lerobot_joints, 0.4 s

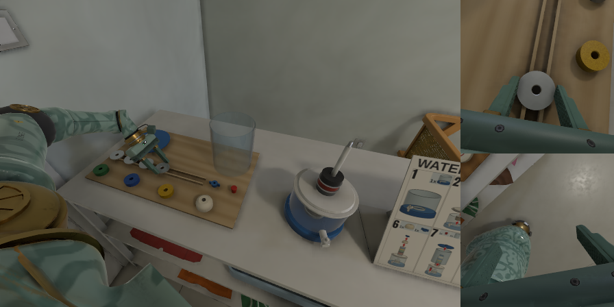R joints 21 79 -55 120 76 -72 74, 296 -386 736, 0 0 -100, -13 -99 0, 110. L joints 71 78 -97 57 -63 83 -140, 399 563 814, 15 -54 -83, -96 -27 0, 52. Torso joints 295. Base. Head 36 42. Camera 150 49 1337, 60 44 -67, 59 -81 0
{"right_j1.pos": 21.4, "right_j2.pos": 79.3, "right_j3.pos": -55.3, "right_j4.pos": 120.4, "right_j5.pos": 75.7, "right_j6.pos": -72.2, "right_j7.pos": 73.7, "right_grip.pos": 100, "left_j1.pos": 71.3, "left_j2.pos": 78.5, "left_j3.pos": -96.8, "left_j4.pos": 56.9, "left_j5.pos": -62.5, "left_j6.pos": 83.0, "left_j7.pos": -139.8, "left_grip.pos": 47, "t1.pos": 295.4, "forward.pos": 0.0, "left.pos": 0.0, "turn_left.pos": 0.0, "pan.pos": 36.2, "tilt.pos": 42.3}

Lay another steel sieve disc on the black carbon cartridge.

{"right_j1.pos": 21.4, "right_j2.pos": 79.3, "right_j3.pos": -55.3, "right_j4.pos": 120.3, "right_j5.pos": 75.8, "right_j6.pos": -72.2, "right_j7.pos": 73.6, "right_grip.pos": 100, "left_j1.pos": 78.1, "left_j2.pos": 86.7, "left_j3.pos": -92.8, "left_j4.pos": 75.7, "left_j5.pos": -70.8, "left_j6.pos": 80.1, "left_j7.pos": -121.2, "left_grip.pos": 38, "t1.pos": 295.4, "forward.pos": 0.0, "left.pos": 0.0, "turn_left.pos": 0.0, "pan.pos": 36.1, "tilt.pos": 42.4}
